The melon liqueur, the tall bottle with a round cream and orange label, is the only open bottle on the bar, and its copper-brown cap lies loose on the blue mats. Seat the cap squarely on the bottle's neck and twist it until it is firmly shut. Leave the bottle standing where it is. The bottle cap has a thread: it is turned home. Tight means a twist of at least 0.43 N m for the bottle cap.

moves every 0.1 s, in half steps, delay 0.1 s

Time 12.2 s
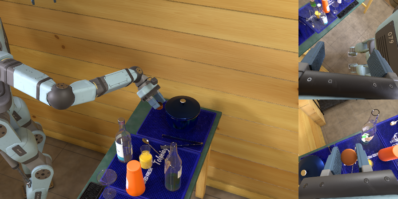C541 R509778546567563461450499413033e408721499 L366697659516563424403498477094e291637761

R516530384502444499500
R512538385500446500500
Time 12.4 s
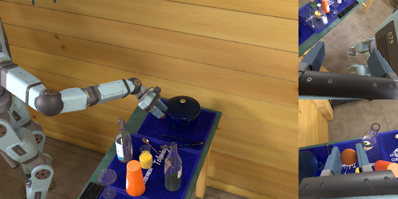C541 R511780536573563473465500406033e404720494 L365697659516563424403498477094e291637761

R508540391500450500500
R506536403502456499500
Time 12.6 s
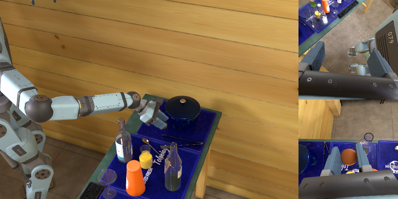C541 R512784524577563488485499401033e396720486 L365697659516563424403498477094e291637761

R503524428502468499500
R504514455500480500500
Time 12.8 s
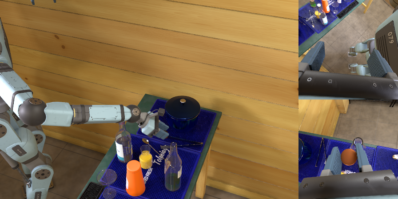C541 R513788513578563502502500400033e390720480 L366697658516563424403498477094e291637761

R503506480
R500502496500498500500
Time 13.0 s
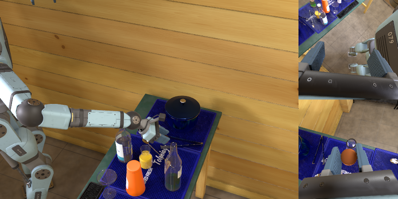C541 R513789510578563505506500400033e390720480 L366697658516563424403498477094e291637761

hold
hold
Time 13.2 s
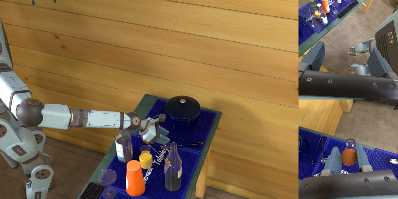C541 R513789510578563505506500400033e390720480 L366697659516563424403498477094e291637761

R510504498
R523508499
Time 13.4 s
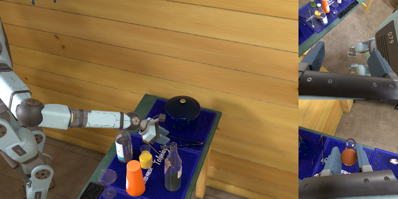C541 R513789510578563505506500400033e390720480 L365697659516563424403498477094e291637761

R537514500
R545518499
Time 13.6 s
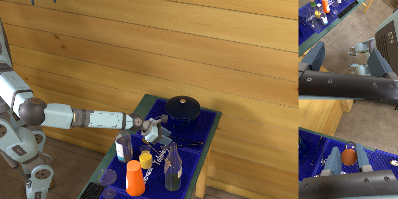C541 R516790510578563505506500400033e392720482 L365697659516563424403498477094e291637761

R536514498
R519508499
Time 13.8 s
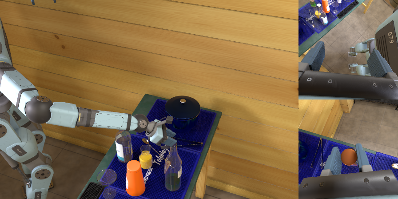C541 R521792510578563505506500400033e396722486 L366697659516563424403498477094e291637761

R506504500
hold
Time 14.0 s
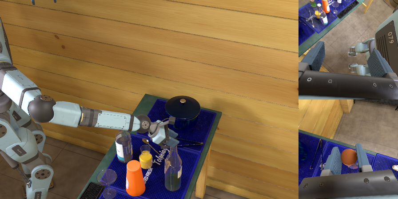C541 R523793510578563505506500400033e398722488 L366697659516563424403498477094e291637761

hold
hold
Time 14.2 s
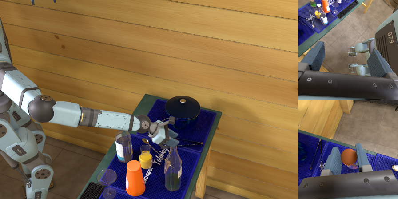C541 R523793510578563505506500400033e398722488 L365697659516563424403498477094e291637761

hold
R500504500
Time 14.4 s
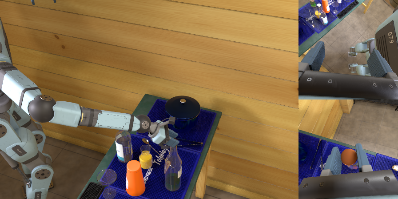C541 R523793510578563505506500400033e398722488 L366697659516563424403498477094e291637761

R500508500
R500510500
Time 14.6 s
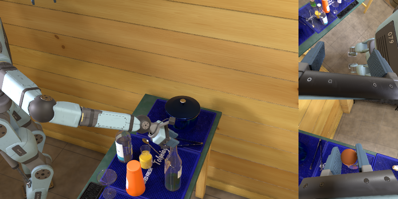C541 R523794510578563505506500400033e398722488 L366697659516563424403498477094e291637761

R500510500
R500512500
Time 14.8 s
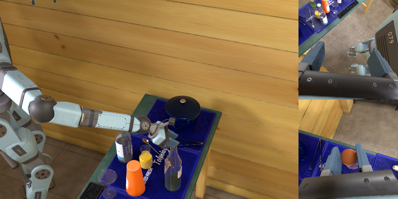C541 R523795510578563505506500400033e399723488 L365697659516563424403498477094e291637761

R501510502
R501508502
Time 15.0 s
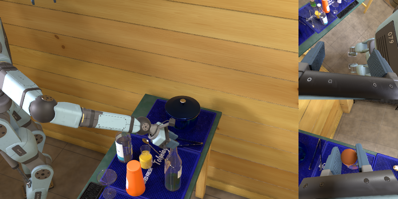C541 R523796510578563505506500400033e399723489 L366697659516563424403498477094e291637761

R500508500
hold
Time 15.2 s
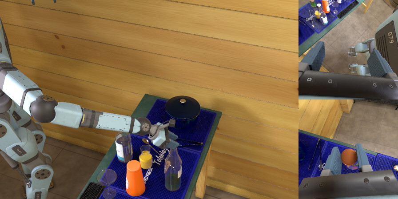C541 R523797510578563505506500400033e399724489 L366697659516563424403498477094e291637761

R500502500
hold
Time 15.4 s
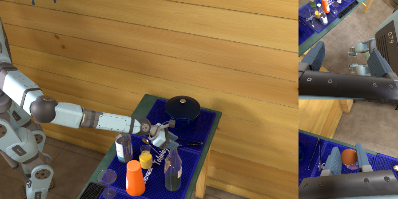C541 R523797510578563505506500400033e399724489 L366697659516563424403498477094e291637761

hold
R502508499500520500500
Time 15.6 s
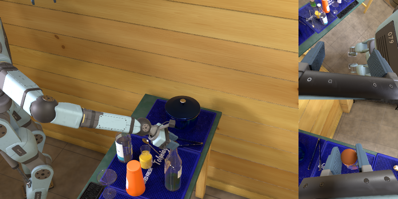C541 R523797510578563505506500400033e399724489 L366697659516563424403498477094e291637761

R503514497500542500500
R502514495500560500500e516520524
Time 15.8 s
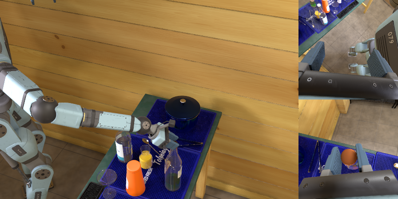C541 R523797510578563496496500400033e399725490 L365697659516563424403498477094e291637761

R501516493501572502500e530520537
R501514493501578502500e540522551
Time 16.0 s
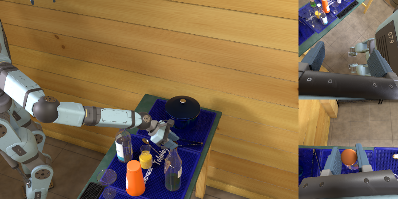C541 R523797509575562478472500404033e401727492 L365697659516563424403498477094e291637761

R500514494500578500500e545520564
R500514494500578500500
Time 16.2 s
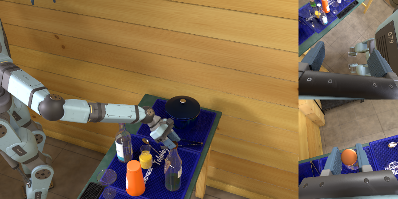C541 R523797508565562457445500416033e405729496 L365697659516563424403498477094e291637761

R498514494500580500500
R498514494500580500500
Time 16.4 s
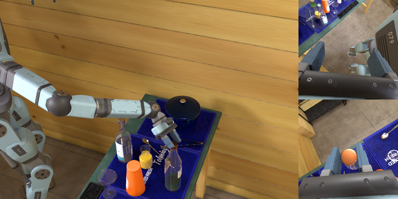C541 R522797508550562440423500436033e410731504 L365697659516563424403498477094e291637761

R499514496500578500500
R497510497500564500500
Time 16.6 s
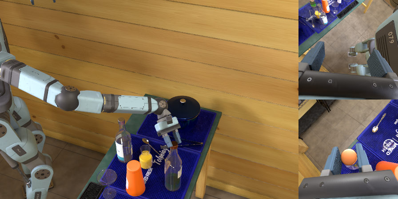C541 R522797507530562428408500461033e415734515 L365697659516563424403498477094e291637761

R497506499500544500513
R497506499502524499500
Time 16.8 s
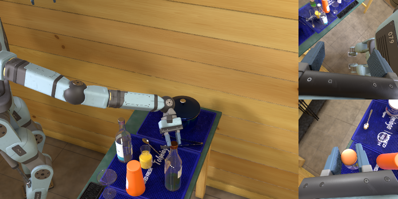C541 R521797507512562423401500485034e421738533 L365697659516563424403498477094e291637761

hold
R499498496
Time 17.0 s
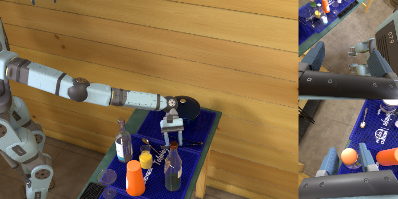C541 R521798507509563423401500489046e422739535 L366697659516563424403497477094e291637761

R500496500500496500500
R503498501500478500500
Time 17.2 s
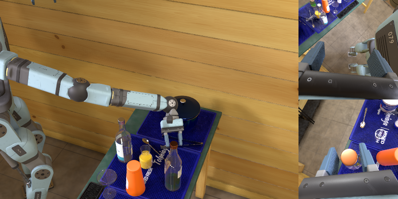C541 R521798507510563423401500487046e422739535 L365697659516563424403498477094e291637761

R504500500503456501500
R505504496507436501500
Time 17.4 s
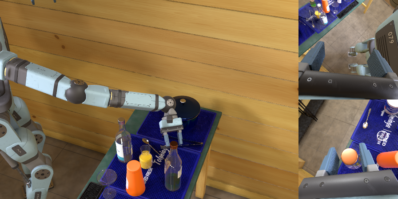C541 R522798508518563424403500477046e420738530 L366697659516563424403498477094e291637761

R504506499508422503500
R503506503506414504500
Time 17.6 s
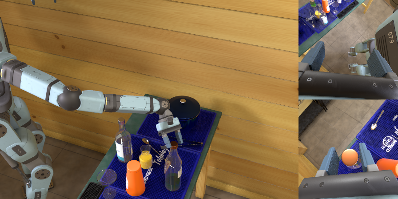C541 R522798507536565433412500452046e416735517 L366697659516563424403498477094e291637761

R505506507506412504500
R506508509507412506500
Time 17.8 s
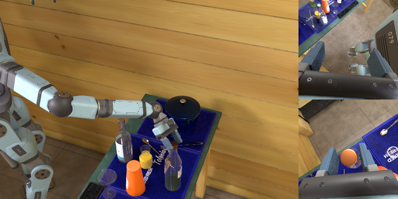C541 R523799508554567449432499427046e410732505 L365697658516563424403498477094e291637761

R506508509505414507500e463480446
R502506506502428506500e478480466
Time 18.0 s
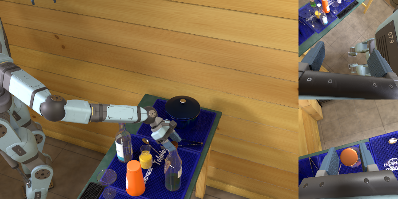C541 R523800509565570470459499409046e405731497 L365697659516563424403498477094e291637761

R500502504501444504500
R500502504501452504500
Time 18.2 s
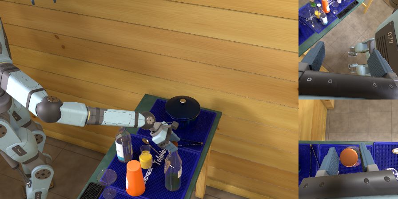C541 R523801510569571488483499401046e402728494 L366697658516563424403498477094e291637761

R500504504501454504500
R501504502501456504500
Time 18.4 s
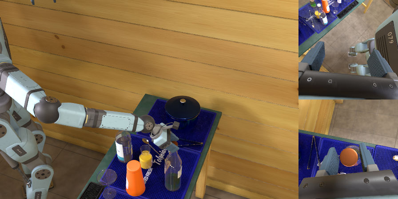C541 R523801510569572500501500400046e401728492 L365697659516563424403498477094e291637761

R501502502499456503500
R500502504499456503500
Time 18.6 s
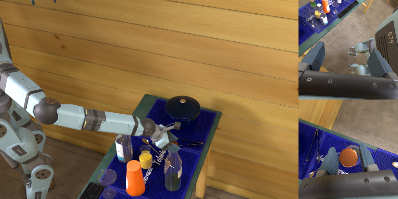C541 R523801510567573512517500401046e401729492 L366697659516563424403498477094e291637761

R500502504499452503500e497548510
R498504505497442503500e505562524
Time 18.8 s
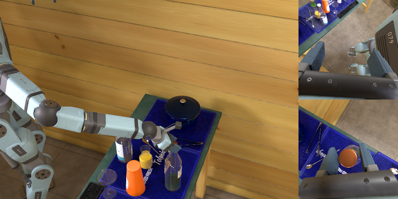C541 R523801511564574522534500406046e400732492 L366697659516563424403498477094e291637761

R495508504498434505500
R497508503497440503500
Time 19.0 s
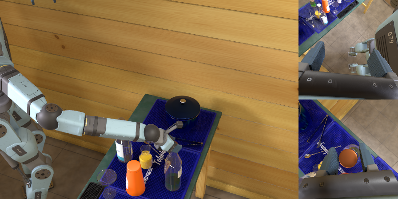C541 R523802511555575536554500416046e400738494 L365697659516563424403498477094e291637761

R498504505496450501500
R498502505498470501500
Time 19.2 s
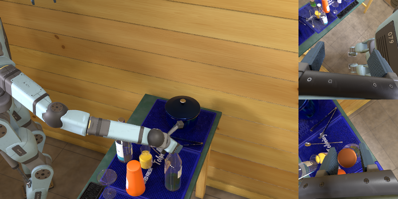C541 R523803511546576546571500430046e404742500 L366697658516563424403498477094e291637761

hold
hold
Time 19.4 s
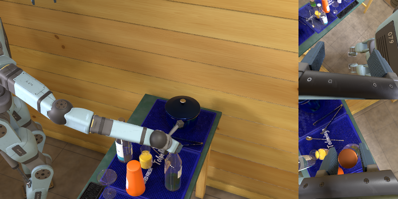C541 R522803512541576550577500436046e407743506 L366697659516563424403498477094e291637761

hold
R499500498500500500460
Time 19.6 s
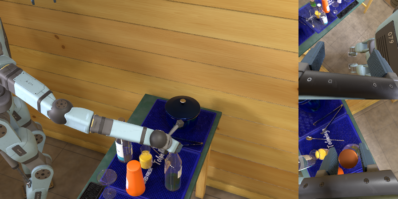C541 R522803512541576550577500436046e408743506 L365697659516563424403498477094e291637761

R500500500500500500460
R500500500498500501460
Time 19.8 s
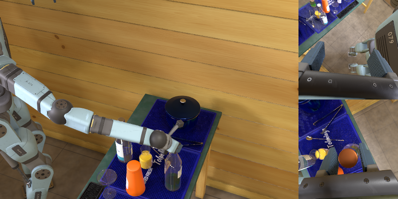C541 R522803512541576550577500436042e408743506 L366697659516563424403498477094e291637761

R500500500498500501490
R500500500500500500490
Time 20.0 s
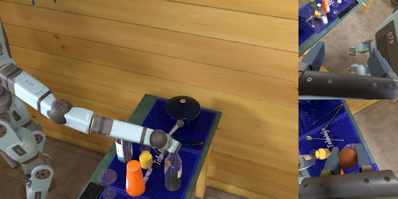C541 R522803512541577549577500436033e408742506 L366697659516563424403498477094e291637761

R501506497500514500490
R505512496500534500500
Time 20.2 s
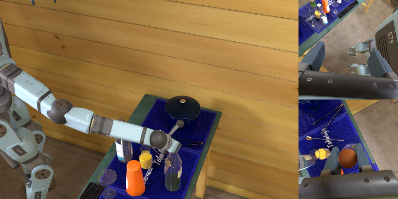C541 R522803512542576549576500435033e408743506 L366697659516563424403498477094e291637761

R505514496500552500500
R506514493498564501500e468488453
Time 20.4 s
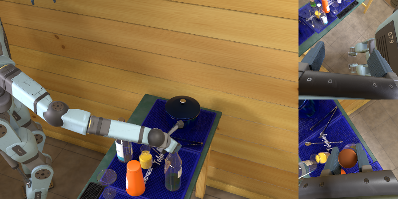C541 R523803511549576542565500424033e405742502 L365697659516563424403498477094e291637761

R504514494500564500500e476480462
R504514494500558500500
